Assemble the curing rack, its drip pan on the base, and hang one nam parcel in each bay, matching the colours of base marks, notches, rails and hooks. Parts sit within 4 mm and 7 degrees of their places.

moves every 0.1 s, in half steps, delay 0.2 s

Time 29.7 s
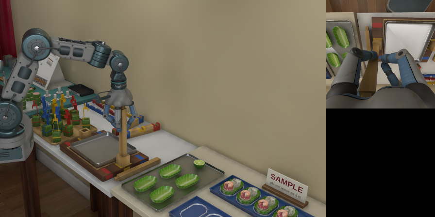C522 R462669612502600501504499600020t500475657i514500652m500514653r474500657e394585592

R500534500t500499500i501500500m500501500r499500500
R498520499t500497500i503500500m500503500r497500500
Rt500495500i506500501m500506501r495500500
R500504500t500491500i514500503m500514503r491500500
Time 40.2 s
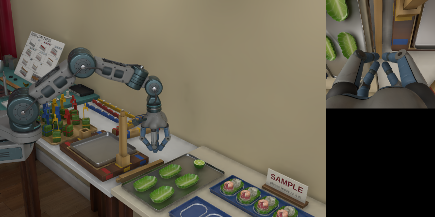C522 R493694614502600498509502600014t500483658i516500657m500517657r484500658e426603603

R405492404533500526500t500504499i496500498m500496498r504500498
R411500410530500524500t500506498i494500497m500494497r507500497
R422510422526500519500t500499500i502500501m500501501r499500501
R448524452516500513500t500501499i498500499m500498499r502500499
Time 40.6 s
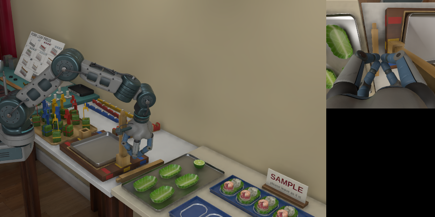C522 R474692595484597520510482598007t500486656i513500656m500513656r488500656e420600582

R475534479i499500500m500498500
R494524498t500504498i494500497m500493497r507500497
R500508500t500506497i491500495m500490495r510500495
Rm500491495r509500495
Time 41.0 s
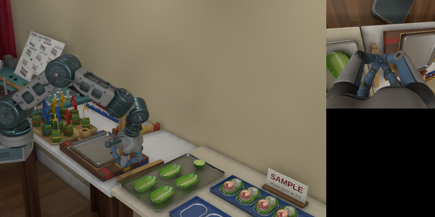C522 R467697589478594526511476596006t500487656i512500655m500512656r489500656e419602575

R500500500t500500501i500500501m500499500r501500500
R499504502i501500501
R500522500
R500542500t500498501i502500501m500502501r497500501
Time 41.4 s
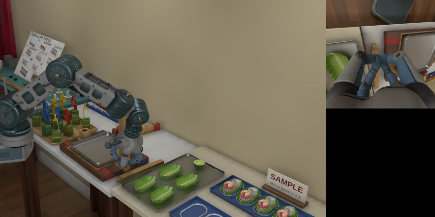C522 R467697588478594526511476596006t500487656i512500656m500512656r489500656e420602575

R500550500m500502501
R500546500
R499528502i501500501
R498510503
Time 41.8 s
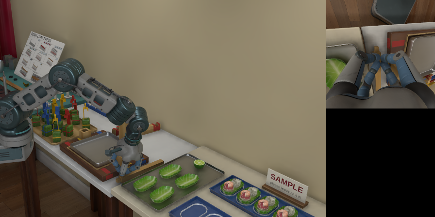C522 R467707588478594526511476596008t500486657i513500657m500514657r487500657e422607575

R497508505r497500501
R497508505502500501500r497500502
Rt500497502
Rr496500502
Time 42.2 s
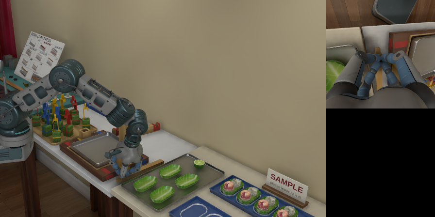C522 R467707588479594526512476596007t500487656i514500657m500514657r488500656e422606575

hold
Rt500496502r495500502
R497506505t500496503r495500503
R497490505t500495503
R502468508501500498500r494500503
R525446524502502489500t500498501r498500501
R550434545502504479500t500502499r501500499
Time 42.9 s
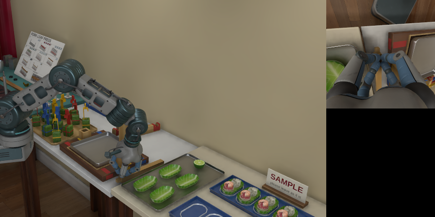C522 R466706589478594526511476596011t500484659i514500657m500514657r484500659e421605576

R569440562499504473500r503500498e487478530
R577454572495502471500t500502498e493484541
R578472570485504471500t500501499
R579484573475504472500
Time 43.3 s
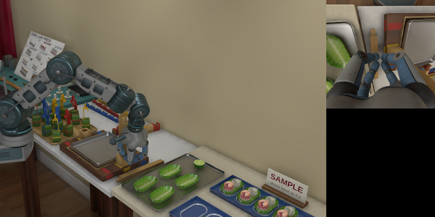C522 R478693600494596526510474596010t500485658i514500657m500514657r484500658e418600582

R576494574470504473500
R574498570467502474500
R570506565466502482500
R566514560466504490500
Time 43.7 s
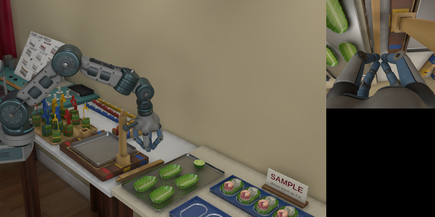C522 R492690613512598513508486599009t500485657i514500657m500514657r485500657e419598594

R551530546465504499500
R534540532467504507500
R515548517478504507500
R504548505491502503500
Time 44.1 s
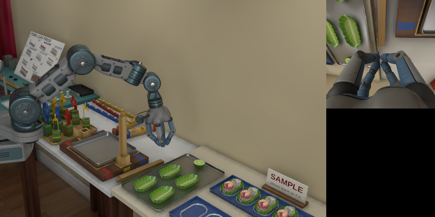C522 R507694626519597487509511599009t500485657i514500657m500514657r485500657e431607619

R499530494
hold
hold
hold
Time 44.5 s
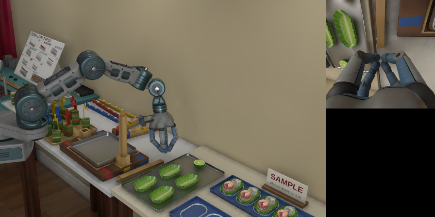C522 R508702627517597480510518598009t500485657i514500657m500514657r485500657e434611623

R498522499
R498544499
R500554500
R500548500
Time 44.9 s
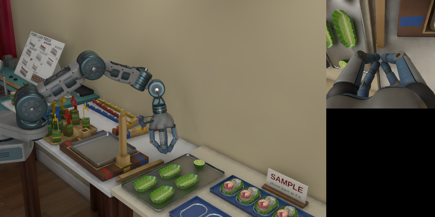C522 R507705627517597480510518598009t500485657i514500657m500514657r485500657e435613623

R497528501
R494508498
R487502498
R479502498i502500501
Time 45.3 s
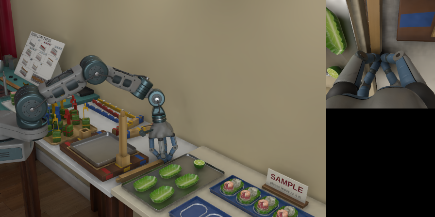C522 R507712627517597480510518598009t500485657i513500657m500513657r485500657e436616623

R472502499m500502501e485494490
R469502499e482490491
R472502499
R477502499i503500501
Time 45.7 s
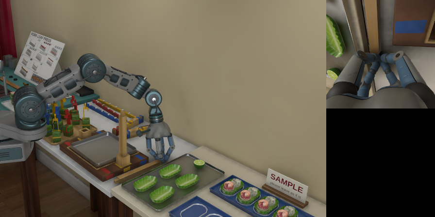C522 R503712627517597480510518598009t500485657i513500657m500513657r485500657e433613622

Rm500503501
R494502498
Ri503500501
hold
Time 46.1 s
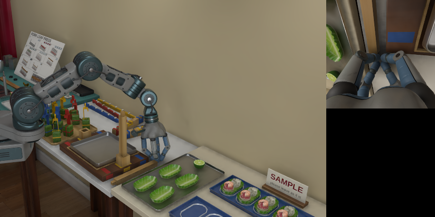C522 R499712627517597480510518598009t500485657i514500657m500514657r485500657e431611621

R497500501
R497484501i503500502
R498466499i503500502
R495462489502498501500i501500500m500500501
R488470475502496501500t500494500i505500499m500505500r494500500
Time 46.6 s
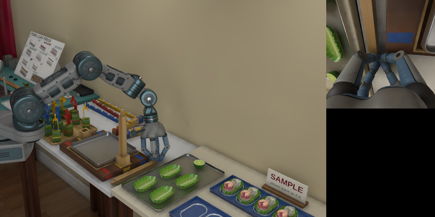C522 R499711627517597480510518598011t500485657i515500658m500515658r485500657e430611621

R474484449502492504500t500482500i516500499m500517499r482500500
R467496433504490505500t500482500i517500499m500518499r481500500
R473508446r486500500
R486516474502496501500
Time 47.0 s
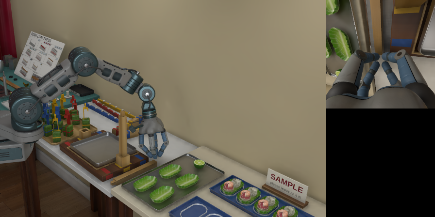C522 R495705619516597482506517598029t500475658i524500658m500524658r476500657e426604612

R497514491t500498500m500502500
R503506492
R507500490
R509500489
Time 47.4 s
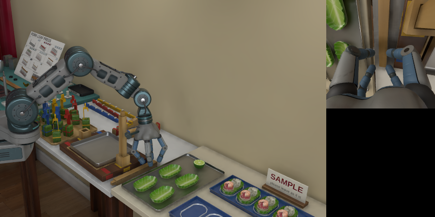C522 R493708614516597484503516599048t500467657i533500657m500534657r467500657e425604610

R511500490
R509500489
R507500493
Ri500500501
